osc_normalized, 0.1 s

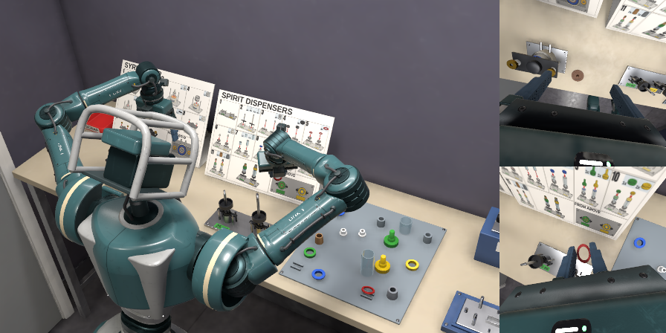R 519 -62 1065, 41 28 -87, 58 -82 1, 26. L 467 333 1121, 0 0 -100, 0 -100 0, 110. Base. Camera -631 -781 2175, 64 45 -62, 53 -85 -7

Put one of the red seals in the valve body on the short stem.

[-0.098, 0.100, -0.021, -0.001, 0.000, -0.047, 0.55, 0.000, 0.000, 0.000, 0.000, 0.000, 0.000, -1.00, 0.000, 0.000, 0.000]
